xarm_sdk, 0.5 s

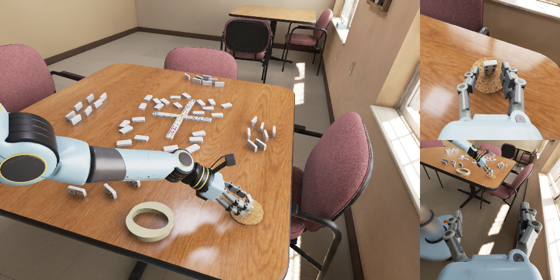R 356 -350 948, 37 88 -28, 92 -32 20, 104. L 609 242 792, 73 -34 -59, -41 -91 2, 46. Camera 276 -134 1345, 40 71 -57, 89 -46 4
right.set_servo_cartesian([356.4, -349.7, 947.9, 145.0, -69.8, 104.0])
right.set_gripper_position(850)
left.set_servo_cartesian([608.6, 241.6, 792.0, 178.1, -54.0, -22.8])
left.set_gripper_position(380)

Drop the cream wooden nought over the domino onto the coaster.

right.set_servo_cartesian([356.1, -349.8, 948.3, 144.9, -69.7, 104.0])
left.set_servo_cartesian([597.1, 247.2, 808.5, 178.1, -54.0, -23.8])
